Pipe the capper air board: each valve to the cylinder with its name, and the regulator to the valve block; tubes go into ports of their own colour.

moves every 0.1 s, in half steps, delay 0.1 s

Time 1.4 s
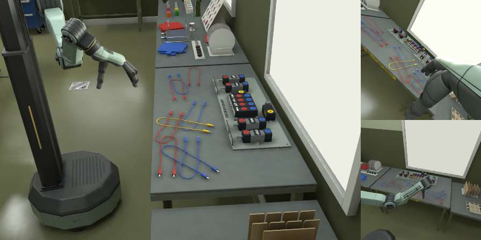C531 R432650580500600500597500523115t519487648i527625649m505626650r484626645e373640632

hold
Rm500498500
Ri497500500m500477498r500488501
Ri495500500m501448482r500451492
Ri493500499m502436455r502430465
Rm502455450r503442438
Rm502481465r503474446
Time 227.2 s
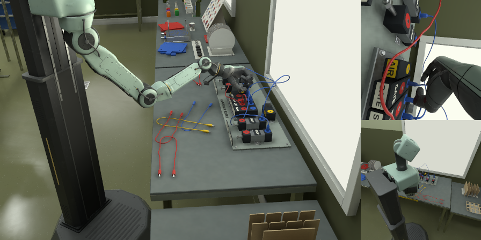C531 R580702666564553444571489570009t522536629i523577631m508552589r487549580e452690631

R496412502
R508408494
R512408489
R513408486
R512416487
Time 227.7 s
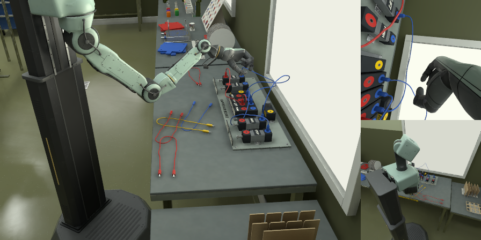C531 R580678666564553444571489570009t522536629i524577631m508552589r487549580e457686634

R510434488
R507456492
R504472495
R502484499
hold
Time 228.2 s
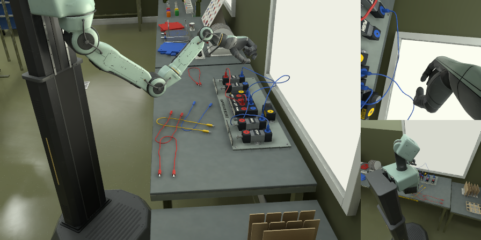C531 R582664663563553444571489570009t522536629i524577631m508552589r487549580e463680636

hold
hold
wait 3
R499502503
hold
hold
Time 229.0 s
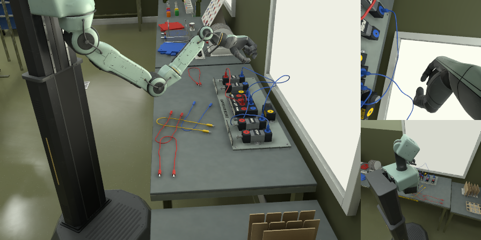C531 R582664664563553444571489569009t522536629i524577631m508552589r487549580e463679636

hold
R501498497 B500500499
B500500494
R499500498 B500500487
B500500480
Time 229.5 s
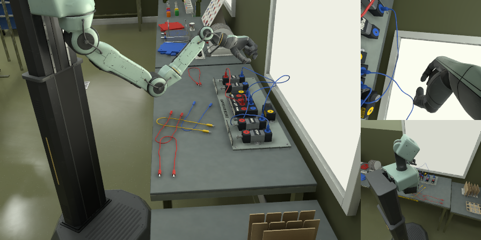C531 R583664661563553443572489569009t522536629i524577631m508552589r487549580e464679636

B500500474
R501498497 B500500467
B500500461
R501500497 B500500456
B500500452
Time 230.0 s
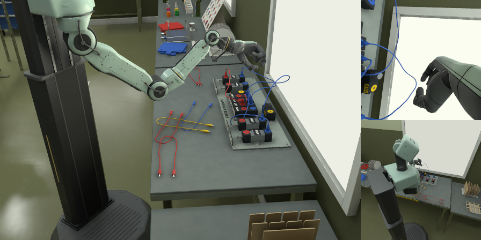C531 R588664636555553436580489559009t522536629i524577631m508552589r487549580e466679627

R499500498 B500500447
B500500443
R499500498 B500500440
B500500437
B500500435
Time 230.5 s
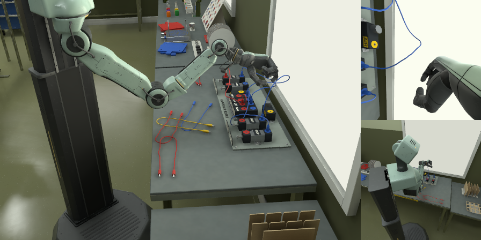C531 R589664591540553425591489541009t522536629i524577631m508552589r487549580e468679608

B500500434
B500500433
B500500432
B500500433
B500500435
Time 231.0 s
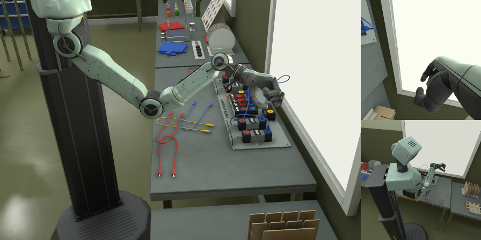C531 R577664538520553418598489516009t522536629i524577631m508552589r487549580e465679586

B500500437
B500500440
B500500443
B500500447
B500500451
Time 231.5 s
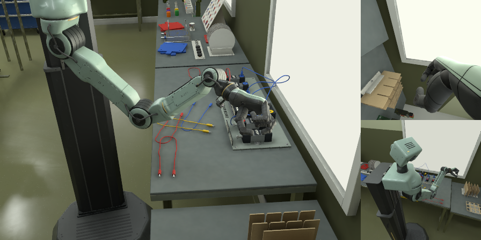C531 R555664495500553415599489493009t522536629i524577631m508552589r487549580e457679567

B500500456
B500500462
R501498502 B500500468
B500500474
R501500502 B500500480
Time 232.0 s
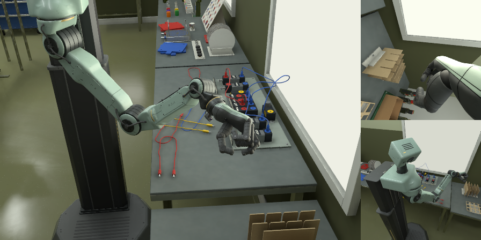C531 R535664469487553416597489477009t522536629i524577631m508552589r487549580e448679555

B500500486
R502500504 B500500493
B497500498
B488500501
B476500501
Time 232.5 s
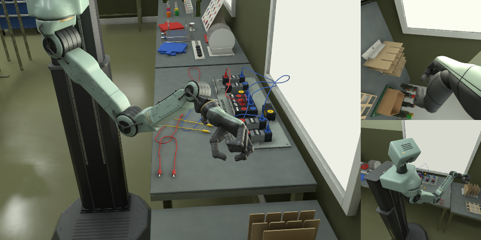C531 R531664466484553417596489475009t522536629i524577631m508552589r487549580e447679555

B465500500
B456500500
B450500500
B446500500
B444500500
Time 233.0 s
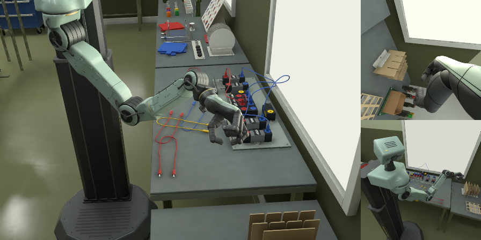C531 R531664492484553417596489475009t522536629i524577631m508552589r487549580e446679580

B445500500
B450500499
B457500499
B465500500
B475500500
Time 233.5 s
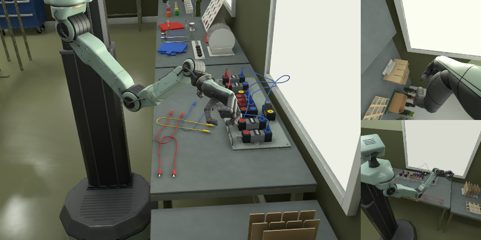C531 R530663516484553417596489475009t522536629i524577631m508552589r487549580e446679602

B487500500
B496500501
B500500506
R500502496 B501500513
B501500520
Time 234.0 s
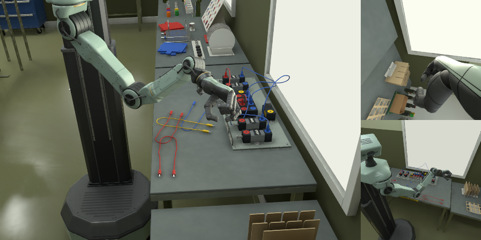C531 R531664522485553417596489476009t522536629i524577631m508552589r487549580e446679609

B500500526
R502500504 B500500531
B500500537
B500500542
B500500547
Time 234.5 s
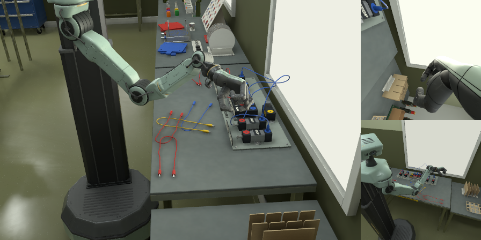C531 R547664541495553415599489487009t522536629i524577631m508552589r487549580e451679617

R501498502 B500500551
B500500555
B500500559
B500500562
R499500503 B500500565
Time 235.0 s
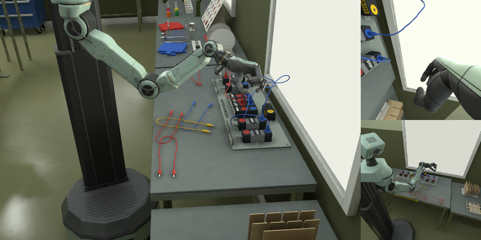C531 R570664579513553416599489508009t522536629i524577631m508552589r487549580e460679632

B500500566
B500500567
B500500568
B500500568
B500500567
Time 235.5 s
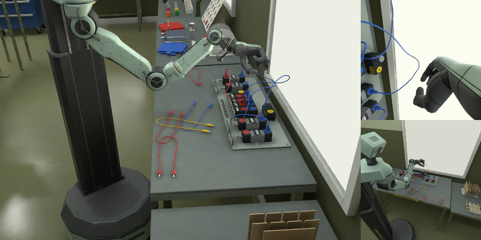C531 R585664631534553422594489533009t522536629i524577631m508552589r487549580e466679653

B500500566
B500500564
B500500561
B500500558
B500500555
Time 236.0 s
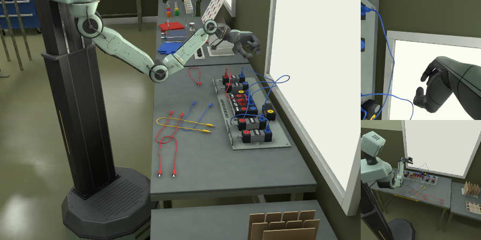C531 R587664682552553433583489555009t522536629i524577631m508552589r487549580e466679675

B500500551
B500500546
R501500497 B500500541
B500500536
B500500530
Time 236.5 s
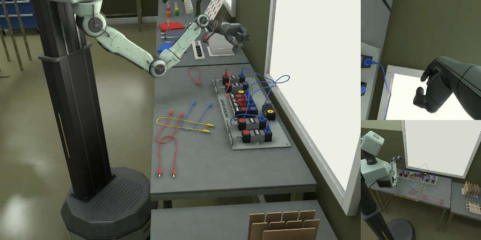C531 R581664719563553443571489569009t522536629i524577631m508552589r487549580e462679691

B500500524
B500500518
R500500496 B500500512
hold
hold
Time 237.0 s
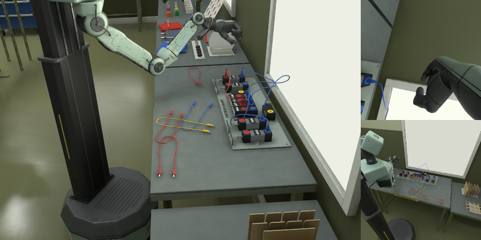C531 R576664733567553448566489574009t522536629i524577631m508552589r487549580e460679698

hold
R500498500
hold
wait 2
R500496500
R500486500e500486500
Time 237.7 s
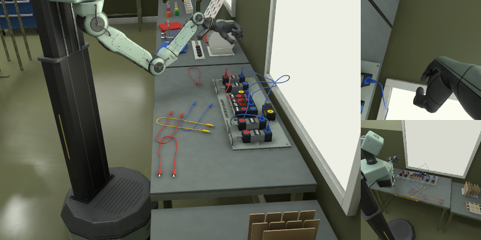C531 R577664733567553448566489574009t522536629i524577631m508552589r487549580e460679698

R500470500e500468500
R499456498e500458500
R499450498e503456501
R500452500e504456503
R500460500e500460500
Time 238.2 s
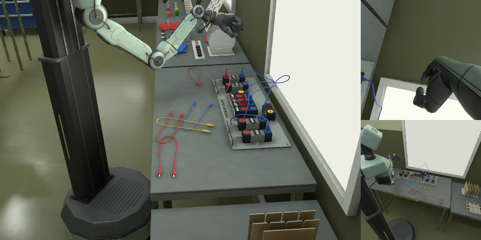C531 R577653733567553448566488574009t522536629i524577631m508552589r487549580e460671698

R500476500e495468498
hold
hold
R500500500
hold
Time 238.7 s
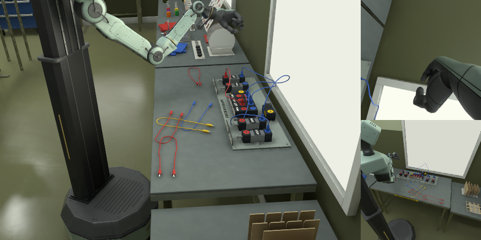C531 R577649733567553448566489574009t522536629i524577631m508552589r487549580e460664698

hold
R491522500t500497500i500503500
R482550500501498502500t500493501i499507500
R476574501498486510500t500491502i499508500
R471588501497474520500t500493500
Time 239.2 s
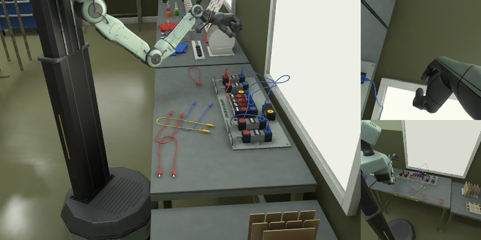C531 R574656733567554450565490576016t522532629i523582631m508552589r487549580e457667696

R468592498497464529500t500497499
R463586499496458536500
R453574501498454539500
R445562501498450539500
R436544501496450540500
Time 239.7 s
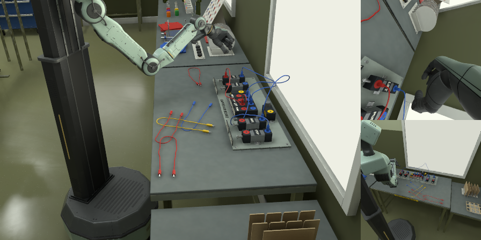C531 R563680735563572473532508594022t522527629i522585631m508552589r487549580e454674687

R428530501497450542500
R425518502497450542500
R425512502495450543500
R424514501495450543500
R425522502495452543500
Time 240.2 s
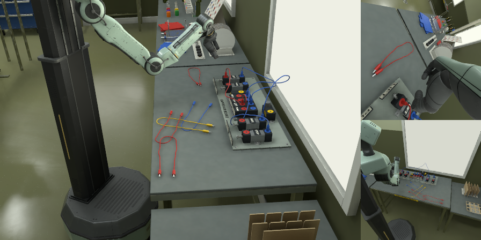C531 R542688737540591494481515597023t522527629i522585631m508552589r487549580e459672682

R441540503495454539500
R463558503496458536500
R479564504498466530500
R494556505498474523500
R501552506498478519500
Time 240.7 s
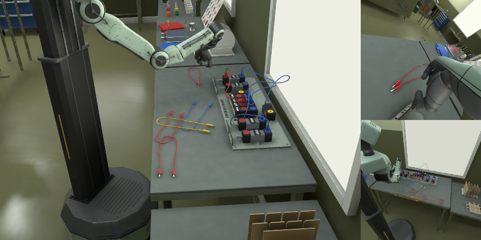C531 R529703738509600501440504580023t522527629i522585631m508552589r487549580e468663685

R499548507498482514500
R496548513498488510500
R493542517498494505500
R494528514
R496516509
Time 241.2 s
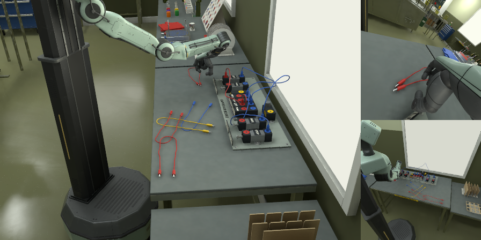C531 R527715741499600500432500573023t522527629i522585631m508552589r487549580e473656688

hold
hold
hold
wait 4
R501500497
hold
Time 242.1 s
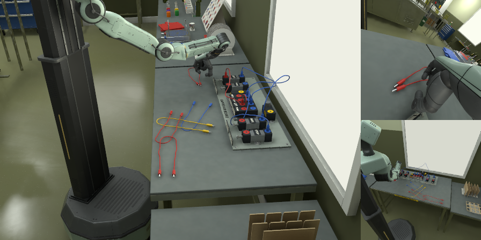C531 R527716742500600500432500574023t522527629i522585631m508552589r487549580e473656689

hold
hold
R492510488500490500500t500503500i500497500
R485522479500482500500t500501500i500499499
R482526473500480500500t500507498i501493497m500500499r500500498
R485526474500480500500t499500500i500498500m499500500r500499500
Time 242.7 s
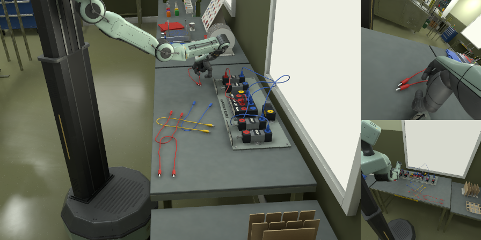C531 R525719739500600500426500567020t522529629i523584630m508552589r487549580e472657688

R488530481500488500500t500501501i500500501
R490532489498498501500t501505499i501495499m500500498r500500499
R478520493494508505500t500499500i500499500m500500501r500501500
R463506494489516510500t500502500i500498500r500500501
R455502496488520511500t500501500i500499500m500500501r500500501
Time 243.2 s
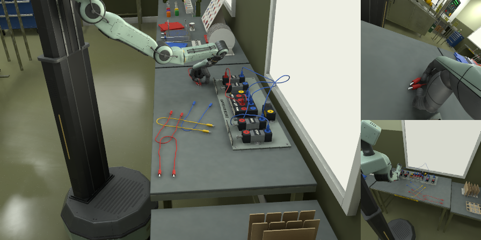C531 R521726735498600499423500564013t523533628i524578629m508552588r487548579e470660687

R455500500488522511500t500508498i501493498m500500497r500500497
R456500507488522513500t500501501i500499501m500501500r499500500
R458502510489520514500t500503500i500498500m500501500r499500500
R460502514489520514500t500498501i500503501m500500502r500500502
R462502517489520514500i500502501m500500501
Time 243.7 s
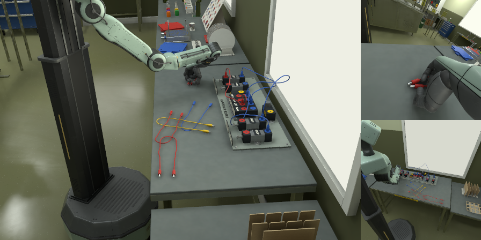C531 R507726736484598488439500579008t522537628i524576630m508553589r486548579e461670685

R463502521491520513500
R465506520493520513500
R480504513496512509500i499501500
R494502505
hold
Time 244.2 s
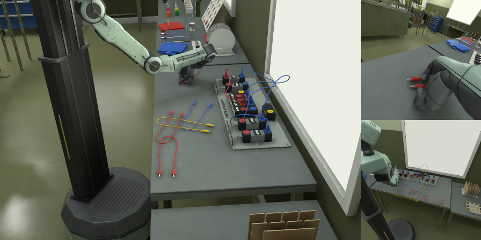C531 R499727740472595484451500587011t522535628i524577630m508552589r486548580e457672686

hold
hold
R499502494t500499500i499502501
R502502490
R501504493
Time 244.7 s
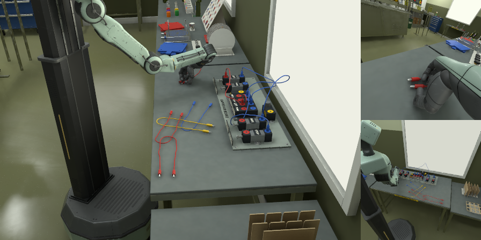C531 R499727740472595485451500587011t522535628i523578630m508552589r486548580e457672686

R500506496
Rt500501500i500499500
Rt500505500i501495500
hold
Rt500503500
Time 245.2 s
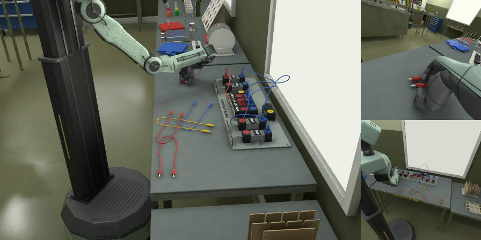C531 R499727739472595485451499587009t522537628i524578630m508552589r486548580e457672685

Ri500496500
Ri500496500
Rt500501500i500496500
Rt500502501i500496501
Rt500503500i500496501
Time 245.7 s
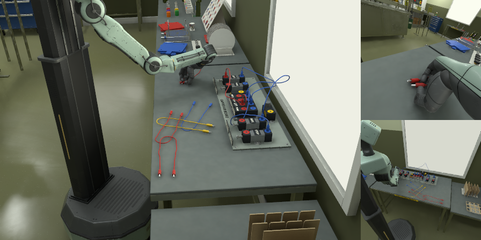C531 R499727739472595485451499587004t522539628i524573630m508552589r486548580e457672685

Rt500504500i500499501
Rt500501500i500501500
Rt500501499i500498499r500500499
R499506498t501503498i501495499m500500497r500500497
Rt501505497i501493498m500500496r500500496
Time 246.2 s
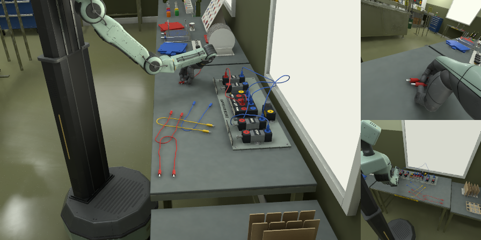C531 R499727739472595485451499587001t522542629i524571630m508552589r486548580e457672685

R499504498m500500496
R501496497m500500496r500500497
R504488498t500505498m500500496r500500497
R509478504m500500496r500500497
R515472508t500505498i501495498m500500496r500501497
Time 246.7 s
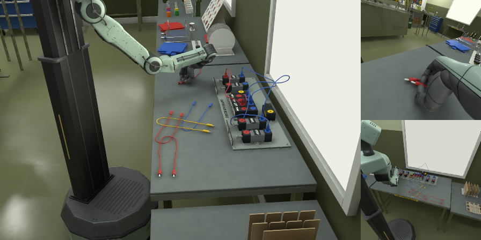C531 R499725739472595485451500587000t523543628i525568630m508553582r486549574e458672686

R520470512m500500496r500501497
R522474511
R514484506t500506498m500501497r500501497
hold
hold
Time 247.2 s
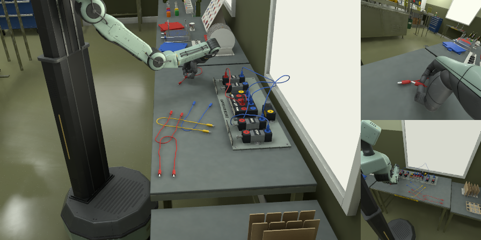C531 R504719741472595485451500587000t523543628i525568630m508553578r486550570e462668688

R520488490t500507497i501493497r500501499
R545474477499502498500t501512494i502489494m500500501r500501500
R568458465500508491500t502515492i503486492
R579450457499516485500t501515492m501500500
R584446453498522479500t501515492i502485491m500500499r500500499
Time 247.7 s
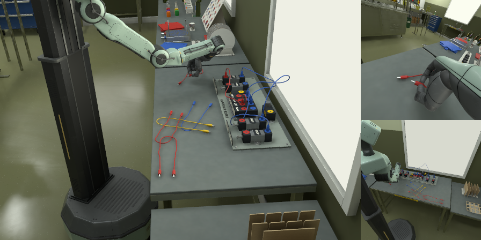C531 R515713736476596486455502589000t523544628i527568630m508554577r486551568e469662685

R581448452498524474500
R578450447496526471500
R576452441496530466500
R568456431498532465500
R562460423497532463500
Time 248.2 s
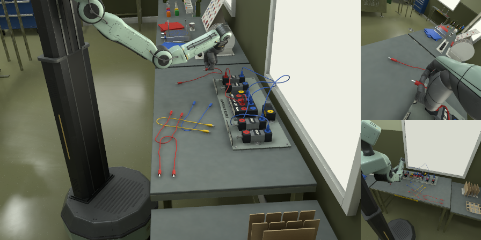C531 R538699721499599487482513598000t523544628i525568630m508554576r486551567e470664676

R555466414494534462500
R548470410496536462500
R549476412496536462500
R555480414496536462500
R566484419495536460500
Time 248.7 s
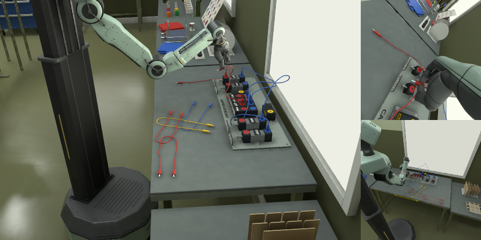C531 R553690699525595481517515597000t523544628i525568630m508554576r486551567e464671667

R575488426493534461500
R581492434494534462500
R580494437495532464500
R556492429496530466500
R523498426496528466500
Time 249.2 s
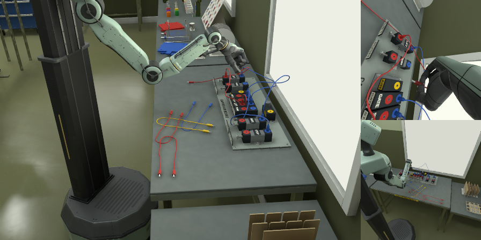C531 R575686677547581465552507585000t523544628i525568630m508554576r486551567e460675662

R490532440495526469500
R469568462495522473500
R475578486497516481500
R491570500499508489500
R499550503
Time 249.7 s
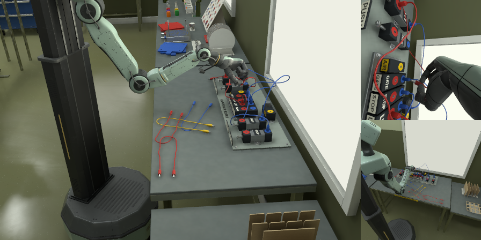C531 R574697663556567451570492571000t523544628i525568630m508554576r486551567e441687660

R498532501
R498512501
hold
hold
hold
